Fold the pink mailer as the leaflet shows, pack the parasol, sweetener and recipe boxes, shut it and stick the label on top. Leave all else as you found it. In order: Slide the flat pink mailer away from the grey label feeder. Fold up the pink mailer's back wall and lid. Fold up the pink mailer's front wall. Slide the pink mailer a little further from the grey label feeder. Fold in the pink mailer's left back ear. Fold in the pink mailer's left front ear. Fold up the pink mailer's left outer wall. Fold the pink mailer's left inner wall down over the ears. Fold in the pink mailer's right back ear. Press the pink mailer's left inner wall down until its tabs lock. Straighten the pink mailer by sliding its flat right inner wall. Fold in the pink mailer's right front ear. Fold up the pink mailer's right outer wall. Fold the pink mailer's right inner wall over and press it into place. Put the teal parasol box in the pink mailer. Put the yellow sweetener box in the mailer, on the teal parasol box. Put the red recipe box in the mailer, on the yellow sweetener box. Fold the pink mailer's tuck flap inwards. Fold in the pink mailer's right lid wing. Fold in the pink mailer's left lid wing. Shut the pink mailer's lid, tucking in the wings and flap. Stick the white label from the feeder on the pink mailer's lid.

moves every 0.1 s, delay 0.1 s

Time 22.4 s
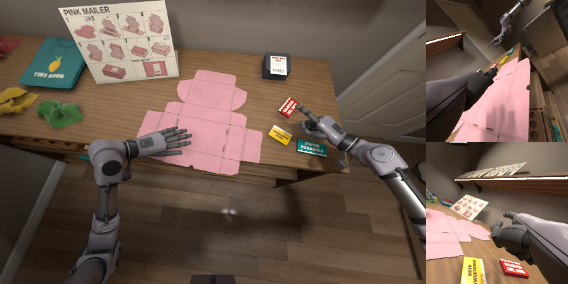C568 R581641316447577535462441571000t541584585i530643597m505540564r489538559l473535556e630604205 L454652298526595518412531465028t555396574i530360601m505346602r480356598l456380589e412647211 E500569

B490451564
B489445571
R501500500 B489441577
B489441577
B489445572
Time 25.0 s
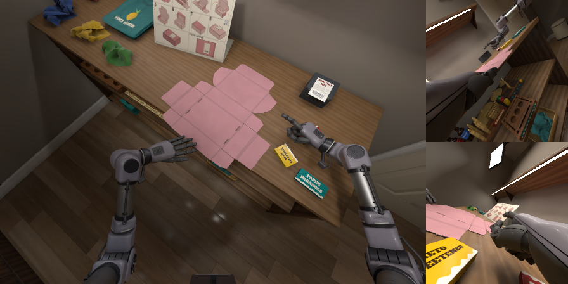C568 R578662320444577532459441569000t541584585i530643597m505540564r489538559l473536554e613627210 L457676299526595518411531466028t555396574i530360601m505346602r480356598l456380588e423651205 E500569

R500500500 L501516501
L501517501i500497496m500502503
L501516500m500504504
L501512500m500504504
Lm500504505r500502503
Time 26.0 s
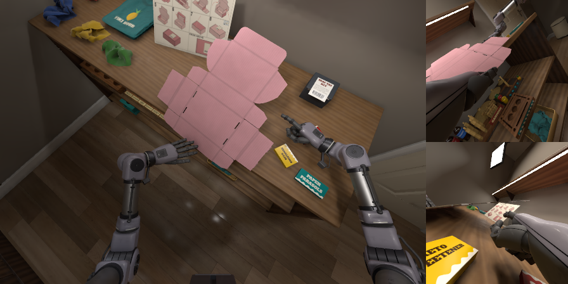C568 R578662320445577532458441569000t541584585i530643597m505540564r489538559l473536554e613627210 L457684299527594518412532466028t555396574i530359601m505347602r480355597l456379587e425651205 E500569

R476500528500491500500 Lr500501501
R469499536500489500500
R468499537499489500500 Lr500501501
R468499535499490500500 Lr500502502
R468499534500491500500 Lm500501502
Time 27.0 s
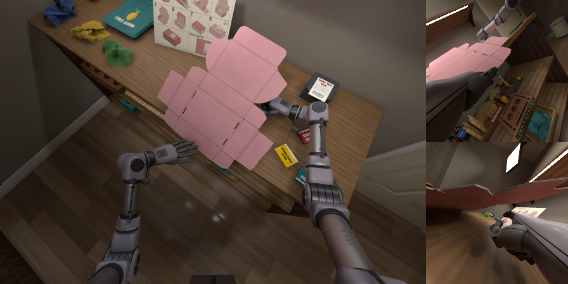C568 R549663351438577515441441555000t541584585i530643597m505540564r489538559l473536554e579631254 L457684299527595518411532466028t555396574i530359600m505347603r480356598l456381589e426651205 E500569

R495500512499494500500 L505464510l499497497
R504501506498494500500 L513464523m500499499r500499499
R503500505498495500500 L519472535m500498499
R502498504498496500500 L522480543m500499499l500500499
R502499502498498499500i500499501 L522487542
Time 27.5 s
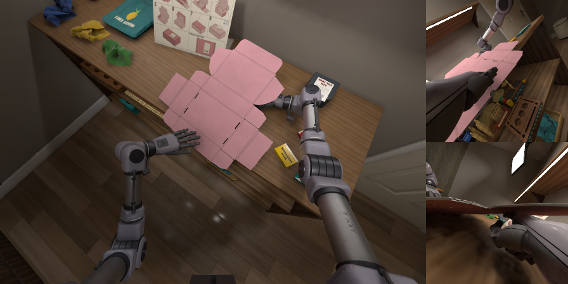C568 R544663358436576507436441549000t541584585i530643597m505540564r489538559l473536554e574615272 L462671308526595518411531466028t555396574i530359600m505347603r480356598l456379588e432651216 E500569

R502499501498499498500i500498503 L520506535
R502499501498500498500i500498504 L516524525m500499499l499497496
L509526513i500501500l499496495
R501500500i500501498 L502519504
Ri501504495 L499516499i500498497m500503504
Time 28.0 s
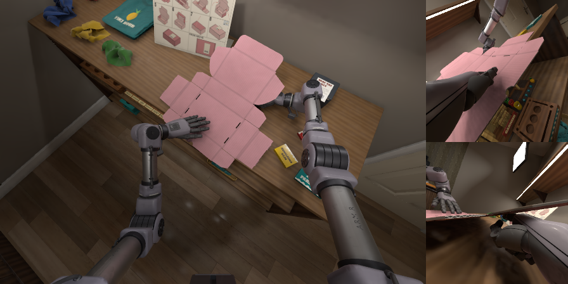C568 R545663358437578503434444550000t541584585i530639602m505540564r489538559l473536554e573608276 L471674324528594518412532466030t555396574i530358599m505344599r480354596l456381589e443648231 E500569

R499499498500499500500i501504495 L499517498
R493498492498495500500 L499515498m500505506r500503504
R486497486496490500500 Li500501500m500507508
R483495483494488498500 Li500504503m500507509r501504505l499498496
R483493482493489494500 Li500504503m500507508
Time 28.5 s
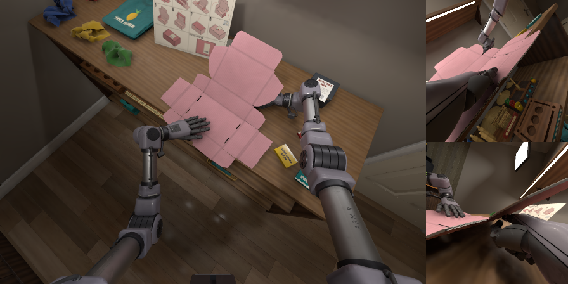C568 R542662356437578496431447548000t541584585i530638604m505540564r489538559l473536554e572609276 L471677325530593520412535467032t555396574i531355595m505343598r480353595l456380588e442648230 E500569

R484493482492491490500 Li500504503m500507508
R487491483491494486500i501505495 Li500502500m500505506r500503503l500498497
R488491484491496484500 Li500504502m500507507l500501501
R489493484491499484500i501504495 Li500502499l500498497
R488494485491500484500i501504495 Li500501499
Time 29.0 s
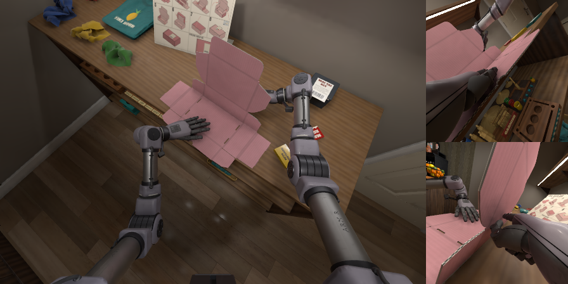C568 R536658347455586477417468546000t541584585i530642599m505540564r489538559l473536554e565619271 L471678324529594519412534467031t555396574i530356595m505345601r480356598l456380589e442648230 E500569

R489494485491502484500i501504494 Lm500507507
R488494486491503484500i500504494 Li500501501m500507508
R488494485491505484500i500504494 Li500501502
R486494484491506484500t500499498 Li500501503
R486495483492508484500t502496500i500504494 Li500501503m500508509
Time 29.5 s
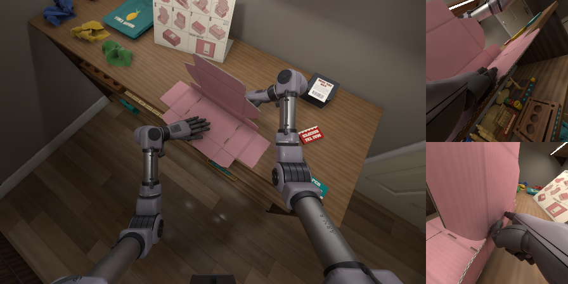C568 R532655340477591465416499554000t541584585i531647592m505540564r489538559l473536554e555625267 L471678324529594519412534466031t555396574i530356593m505345600r480356598l456380588e442648230 E500569

R484497483494509485500t504494502i500499500 Li500502504r500501501
R483499482495510485500t503493503i500497505 Lm500509509
R481503481498509484500t501495501i499494508 Lm500509510
R481508481501506484500t498499499i499494508
R485515484500501487500t496504495i499491511 Lm500509510
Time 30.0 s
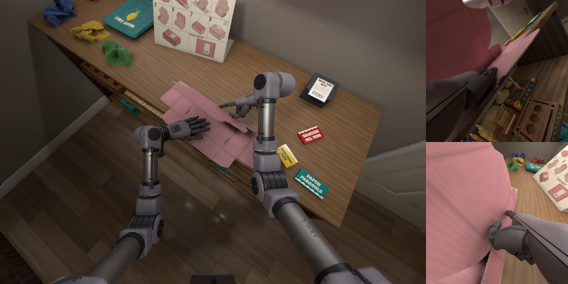C568 R525653331494591459429525566002t544577585i531648591m505540564r489538559l473536554e538629261 L471678324529594519412534467031t555396574i530355595m505346601r480356598l456380588e442648230 E500569

R491520490497496492500t497506497i499490511 Li500502503m500508509
R494519492t499505499 Li500503503m500508508
R495517491494496496500t500503501 Li500503504
Rt501501502 Lr500499500
Lm500509509l500501501
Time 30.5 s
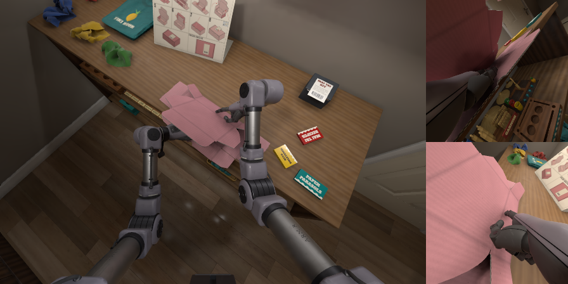C568 R521656329501593463432528568000t540583582i531647592m505540564r489538559l473536554e530631257 L471678325530594519412535467030t555396574i530356596m505346602r480356598l456380588e442649230 E500569

Li500504504r500500499l500498497
Lr500499498
Rt500501501 L497506496
Li500504504r500499498
Lm500508508
Li499504505
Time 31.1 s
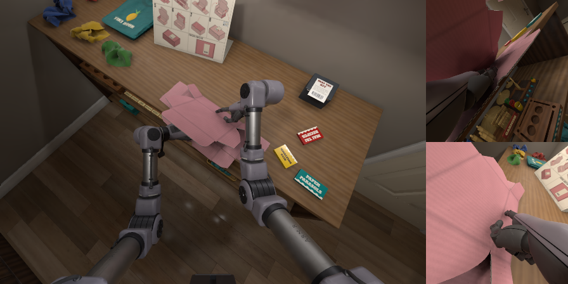C568 R522656329501593463432528568000t541584585i531647592m505540564r489538559l473536554e531631256 L471678325530593520412535467029t555396574i530357596m505347602r480357600l456380588e442649230 E500569

Lr500498497
hold
Ri499491511 Lr500498496
Lm500507507r500498496
Ri499490511 Lr500497495
Lr500497495
Lr500496493
Lr500497495
Ri499492510 Lm500507507r500498497
Ri499492509
Ri499493509
hold
Ri499493509 Lr500499498l500501501
Ri499492510 Ll500498497
Ri499490512
Lr500498497
R495511494 Lm500507508
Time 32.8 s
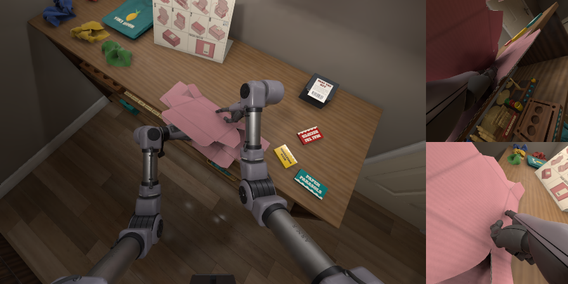C568 R522656328501593463432528568000t541584585i531647591m505540564r489538559l473536554e531631256 L471678325530594519412535467029t555396574i530357597m505347602r480357600l456380589e442649230 E500569

R497504494495499495500 Lr500498496
R500498496496501497500i499490511 Lm500506507r500498496
R506495502495499502500i499490511 Lr500498495
R513494510494495508500i499489511 Li499505505m500506506r500498495
R518497514496491511500i499491509 Lm500506506r500498496
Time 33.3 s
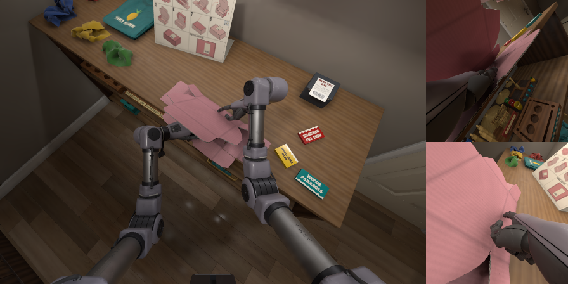C568 R523654330496592461432526568000t541584585i530641600m505540564r489538559l473536554e533630258 L471678324529594519412534467030t555396574i530356596m505346601r480355598l456380588e442648230 E500569

R518500515500490512500i500497503 Li499506506m500506507r500500501
R516504514503490513500i501506495 Lm500507507r500502504
R515506513504490513500i501510489 Lr500502503
R513507513506491514500i501509489 Li499506507
R511506513508493514500i501504495
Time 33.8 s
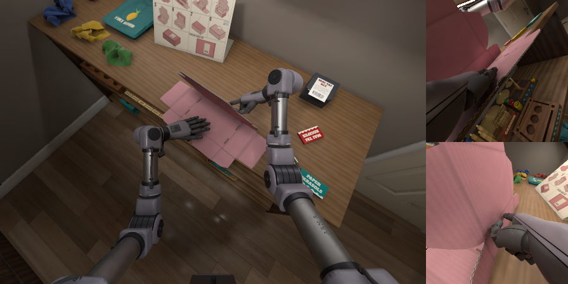C568 R531654338483591461417507555000t541584585i530643598m505540564r489538559l473536554e550626266 L471678324529594519412534466030t555396574i530357596m505347602r480356598l456380588e442648230 E500569

R510507512508495514500i501504495
R511507512509496515500i501504494
R511507513509497515500
R511506512508498514500i500500499
R507504508505499509500i500499500
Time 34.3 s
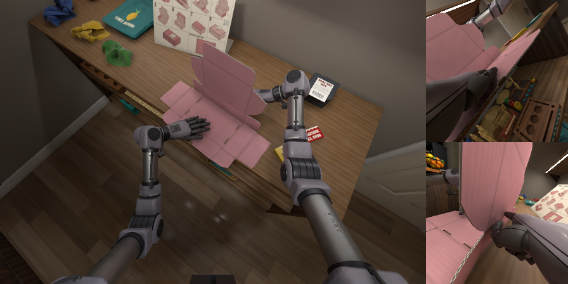C568 R535657345462588473414477546000t541584585i531646593m505540564r489538559l473536554e562621270 L471678324529594519412534466030t555396574i530356597m505347602r480356598l456380588e442648230 E500569

hold
Ri500502497 Lm500506507
Ll500501501
Ri501504495 Lm500507508l500498497
Ri501504494 Li499507507
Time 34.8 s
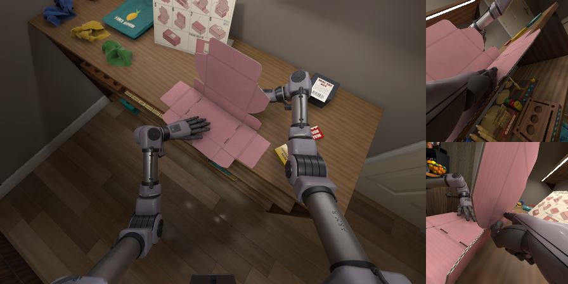C568 R536658347457587475415471545000t541584585i530644596m505540564r489538559l473536554e565618271 L471678324529594519412534466030t555396574i530356597m505346602r480356598l456381589e442648230 E500569

Lm500506507
R500501499i500501498 Lm500507507
Ri500500499 Lm500507508
Lm500508508
Lm500507507
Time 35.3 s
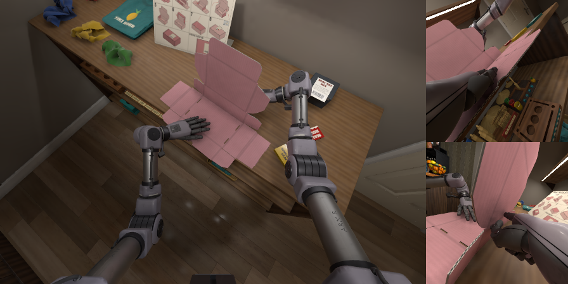C568 R536658347457587475415471545000t541584585i530645595m505540564r489538559l473536554e565619271 L471678324529594519412534466029t555396574i530357597m505346602r480356598l456380588e442648230 E500569

Ri501504494 Lm500509509
R510502493501502499500i501504494 L495499491m500506506
R529503483502506497500i500503495 L489485480
R544503473503509496500i500501498 L484480465i499505505
R547502470503509496500i500501499 L480485456i500498498m500498498
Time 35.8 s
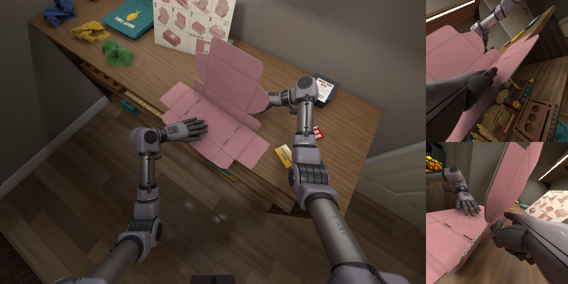C568 R544659342459589479417473549000t541584585i531646594m505540564r489538559l473536554e569624266 L468673319527594518412532466024t555396574i530363603m505352608r480356598l456380588e441649228 E500569

R546499468504509495500 L478494454498503499500i501495495m500495495
R541495463504509494500i500501499 L479504457496507494500i501494494m500495494
R535492459503508493500i500499501 L483511466495510491500
R533489458503508492500 L487515476494512489500
R533488458504508492500i500498502 L490517482493513488500
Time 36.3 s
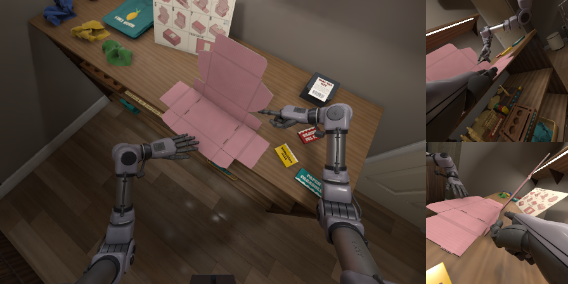C568 R566656324467594492423478560000t541584585i531645595m505540564r489538559l473536554e591634240 L459673299536593511411538473029t555396574i530357597m505347602r480356598l456380588e422650211 E500569

R533488456504508492500i500498502 L491518483493513487500l500501501
R524491466502506495500 L494514486495509490500l500498497
R511495482 L497507493497504495500
R502499497 L499502500499501499500
hold
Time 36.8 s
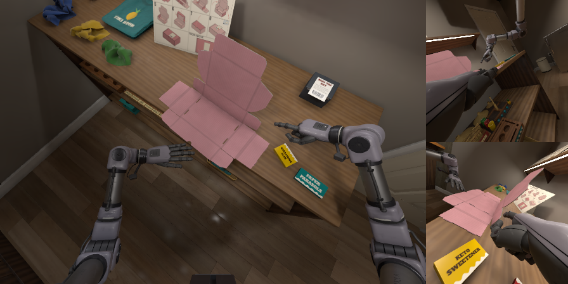C568 R578652308476597499428483567000t541584585i530643597m505540564r489538559l473536554e616624215 L456679292551586496415550483029t555396574i530357597m505347602r480356598l456380589e411647213 E500569

R500501500500500500500 L500500500
hold
hold
R483493494499496496500t496464531i496462525m500504536r501501534l501499526
R466486488499491493500t477434539i494447529m500536560r498541562l497521551
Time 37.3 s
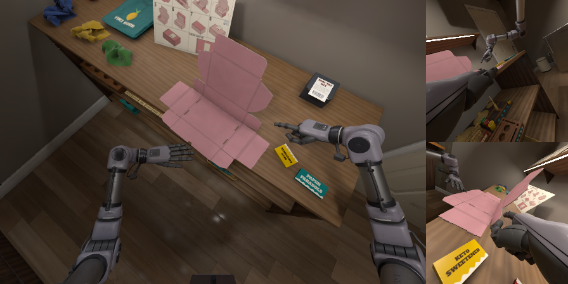C568 R577652308476597499428483567000t542583586i530642598m505540565r489537560l473535555e616624215 L456679292551586496415550483029t555396574i530357597m505347602r480356598l456380588e411647213 E500569

R456482484499489491500t475434532i495457520m500541551r497549555l491546550
R457482485498490491500t479453511i498478505m500539522r496546524l491548527 L499502500500501499500
R456484488498490491500t490473501i500496501m500526505r498519504l493534504 L501511501498504496500
R455488493498491493500t496482499i500504500m500519502r499515500l496520496 L502520503496508494500
R456497505500494497500t498488500i501509500m500515501r499513500l497513496 L505523506495510492500
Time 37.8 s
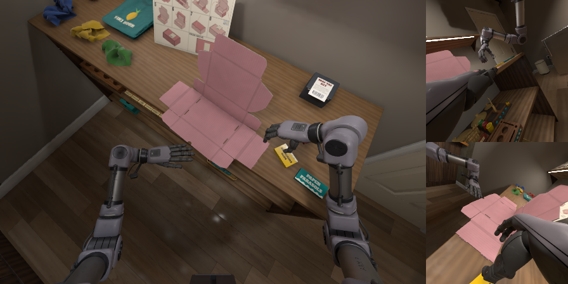C568 R556644301492599494415496553070t516505624i525591625m505588625r486586622l464586610e594639225 L457683292554584492416553486029t555396574i530357597m505347602r480356598l456380588e412647215 E500569

R459505516501498500500t499489500i501509500m500512500r499512499l498510496 L508520508495510492500
R462511522501500502500t500489499i501509499m500511500r499512500l498509496 L511513511496507495500
R461513525l498507496 L513505514498504497500
R463515526500500499500i500503499l499504498 L513499516
R463517525499499497500 L512497515
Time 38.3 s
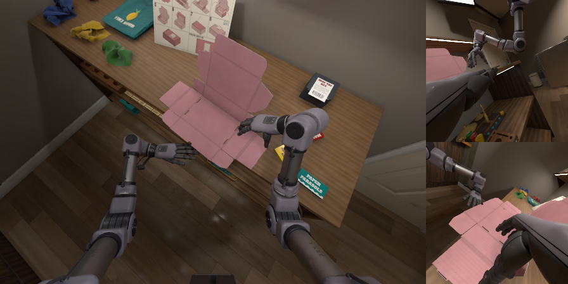C568 R535648310491599494414495550096t515488623i526605624m505606625r484606622l461600604e554646237 L462689297561577480421561493029t555396574i530357597m505347602r480356598l456380588e421646231 E500569

R467523525498498498500 L507498509500500501500
R473527523498498500500 Ll500501501
R485524515499499501500 Ll500498497
R495517505
R501513501 L501500500
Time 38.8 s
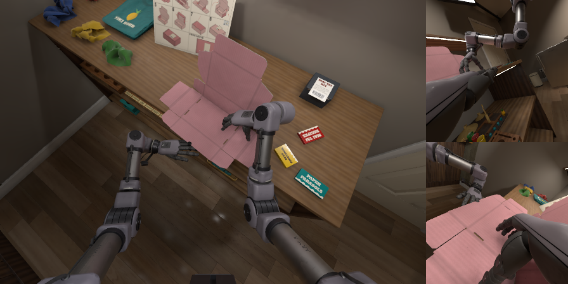C568 R522659321493599490412498548096t515488623i526605624m505606625r484606622l460602603e536641243 L465689300560577480420560493029t555396574i530357597m505347602r480356598l456381589e424645235 E500569

R501512500
R500513500500500500500
R500513499 L500498500500499500500
R501513499 L501489497502495500500
L503479493504490501500
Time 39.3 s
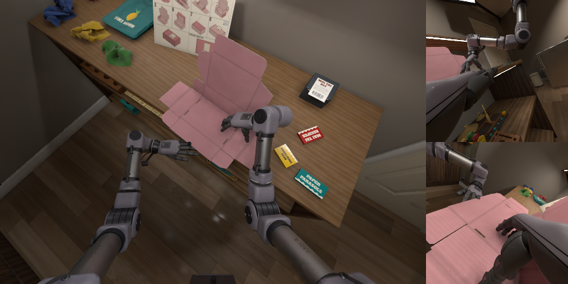C568 R522663321491599493412496548096t516486623i526605624m505605624r484606622l460602603e536642241 L465687300561578482420560491029t555396574i530357597m505347602r480356598l456380588e423646232 E500569

Rt498502501m500502502 L507475490506486501500
L511475492507484501500m500498498
L513476495507483501500m500496496r500499499
Rt498503501m500503502 L514477497507483502500m500495495
Rt497503501 L516480501508484502500
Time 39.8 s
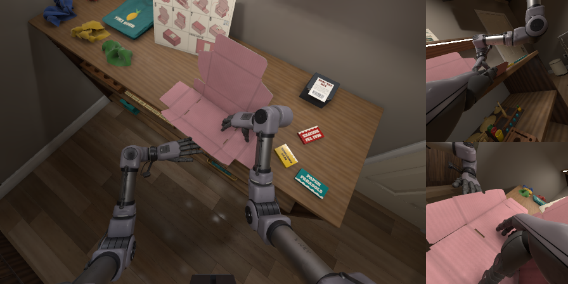C568 R522663321491599493412495548096t516487623i526605624m505605625r484606622l460602603e537642241 L469677298559581505422558476027t555396574i530357597m505351606r480360602l456380588e421650214 E500569

L517481505508485504500
Rt497503501 L516480511504490508500
L513479516500495512500m500495494r499494494
L510482520496500515500m500495494r499494493
L509486521494503517500m500499498
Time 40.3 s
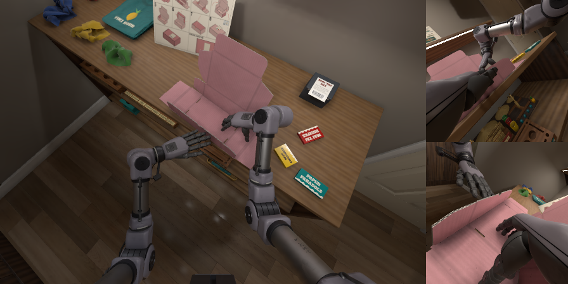C568 R522663321491599493413495549096t516487623i526605624m505606625r484606622l460602603e536642241 L476667303544588519420548465030t555396574i530357597m505345600r480358601l456380588e437652207 E500569

L508493523493506517500m500502502r499494492
Rt497503501 L508499523493507515500l500501501
L506511518495507511500l500498497
Rm500503501 L506519512497505506500
Rt496503500 L503517505m500502502
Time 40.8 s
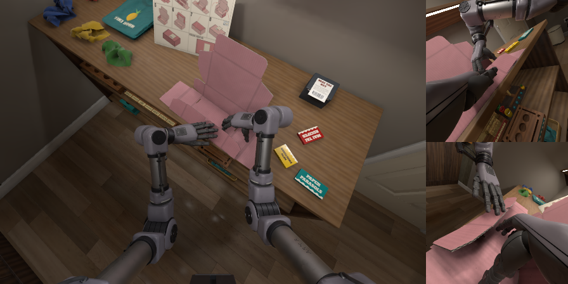C568 R522663321491599494413495549096t516488623i526605624m505606625r484606622l460602603e537642241 L478667312524597508408526470031t555396574i530357597m505344598r479350591l456381589e454648227 E500569

L503511502497501503500m500502503r500501501
Rt496504501 Lr500502503
Lm500504506r501504505
Rm500504501 Lm500506507r501505507
Rt497505501 Lm500507509r501506508l499497496
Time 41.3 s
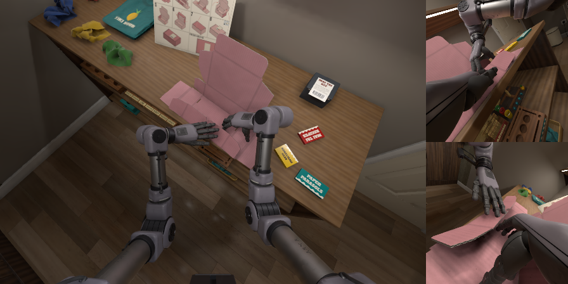C568 R522663321491599494413495549096t515487623i526605624m505605625r484606622l460602603e537642241 L479669313527596509408528472032t555396574i530357597m505342596r479349588l456380588e453648228 E500569

Rm500505501 Lm500508510r501506508l499498497
Lm500507509r501506509l500501501
Lm500509510r501507509l500501501
Rt497505502 Lm500509510r501507509l499497497
L502509500m500509510r501510512
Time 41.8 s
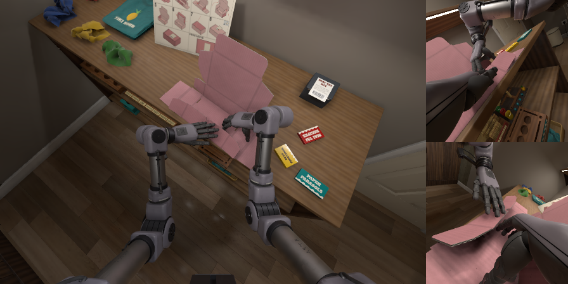C568 R522662321491599494413495549096t515487623i526605624m505606625r484606622l460602603e537642241 L479668313528596510408529472031t555396574i530357597m505344599r479351592l457382590e452648228 E500569

Lr501509511
Rt497505501 Lm500509510r501510511l500501500
Lr501511512l500501500
Lm500509509r501511512
Lr501511512l499497496
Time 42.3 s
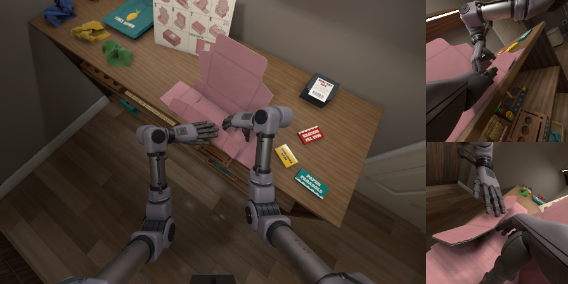C568 R522662321491599494413495549096t515487623i526605624m505606626r484606622l460602603e537642241 L479668314528595510409530473030t555396574i530357597m505346601r480353595l457382590e452648228 E500569

Rm500505500 Lm500509509r501512512l499496495
Lr501512512
Rt497506501 Lr501512513
Lr502512513
Lr502513513
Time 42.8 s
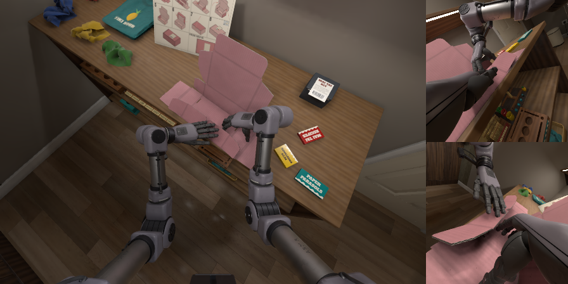C568 R522662321491599493413496549096t515488623i526605624m505607625r484606622l460602603e537642241 L479668314528595511409530473030t555396574i530357597m505347602r480354596l456380588e452648228 E500569

Rt498506501 Lr501511512
Lr501512512
Lr502513513
Rt498505501
hold
Rm500503501 L499508498494499507500r502513512
L498499496
L496494492495497505500m500507507
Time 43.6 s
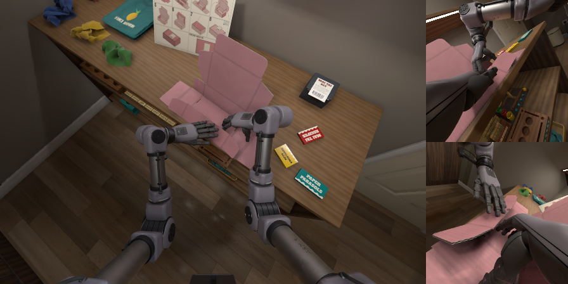C568 R522662321492599493413496549096t515488623i526605624m505607625r484606622l460602603e536642241 L479668314528595511409530472029t555396574i530357597m505348603r480355597l456380588e452648228 E500569

Rt497504500 L494495486498494500500m500505505
L492499481501493495500r501509507
Rm500502501 L492504480502494491500m500494494
Rt497505501 L492508481504496488500m500493493
L493512482505497487500m500494494r500499500
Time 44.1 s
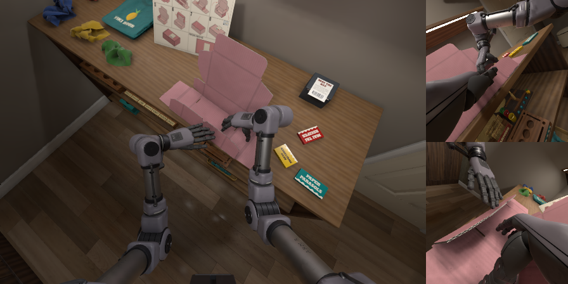C568 R522662321492599493413496548096t515488622i526605624m505608625r484606622l460602603e536642241 L477665307534593515414537465026t555396574i530357597m505353608r481368608l456380588e448651218 E500569

Rm500501501 L491514482504497488500r500498499l500501501
L490513482503498490500m500499498r499491493l500498497
L490510485503499493500m500500499r499491492
L494506491r499491492
Rm500501501 Lr499495495
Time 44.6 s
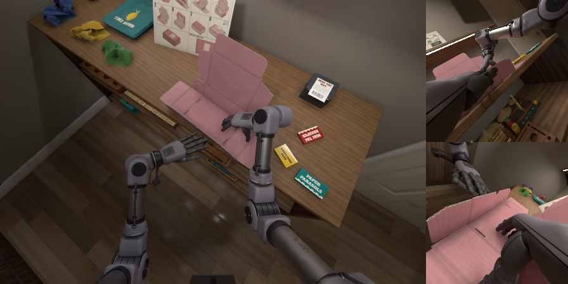C568 R522662321492599493413496549096t515488622i526605624m505607625r484606622l460602603e536642241 L474670299550583524425556465029t555396574i530357597m505347602r480360603l456381589e431652201 E500569

hold
hold
Rt498505501 Lr500501500
hold
Rm500500502 L498501499r500501500
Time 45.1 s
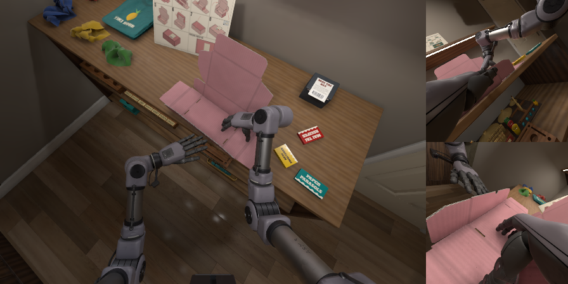C568 R522662321492599493413496549096t515488622i526605624m505607625r484606622l460602603e536642241 L473670298551583524425556465029t555396574i530357597m505347602r480358601l456380588e430652200 E500569

Lr500496495
hold
Rm500500501
hold
hold
R501492495m500499501 L482489504498502504500
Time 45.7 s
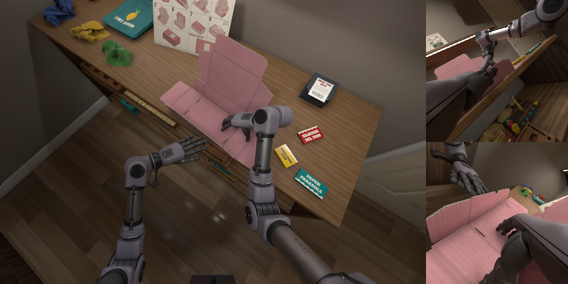C568 R522662321492599493413496548096t515488622i526605624m505607625r484606622l460602603e536642241 L473670298551583524425556465029t555396574i530357597m505347602r480358602l456380588e430652200 E500569

R504471491498500500500 L465477508496505508500
R508456488501501503500t500499500 L457469512496505510500
R516454482503502505500t501496500m500500499 L460469514496503510500
R522456477503502508500t502496500 L464469514495502510500
R521461478502500509500 L466468516495501511500l500501501
